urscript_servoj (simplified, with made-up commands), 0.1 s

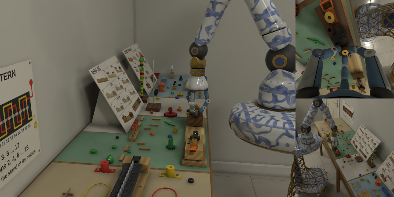R joints 22 22 -1 135 1 22 -154, 354 -126 88, 0 0 -100, -64 77 0, 23, tips 0 -19 146, 17 10 146, -17 10 147. Torso joints 567. Base. Camera 349 1173 503, 15 -95 -27, -99 -16 -1
servoj([0.3904, 0.3890, -0.0150, 2.3618, 0.0155, 0.3854, -2.6828])
rq_move(214)
set_thumb([0.000, -0.019, 0.146])
set_index([0.017, 0.010, 0.146])
set_middle([-0.017, 0.010, 0.147])
set_torso([0.567])
set_base([0.000, 0.000, 0.0000])

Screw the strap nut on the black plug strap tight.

servoj([0.3857, 0.3868, -0.0195, 2.3614, 0.0192, 0.3882, -2.6683])
rq_move(223)
set_thumb([0.000, -0.016, 0.146])
set_index([0.014, 0.008, 0.146])
set_middle([-0.013, 0.008, 0.147])
set_base([0.000, 0.000, 0.0002])
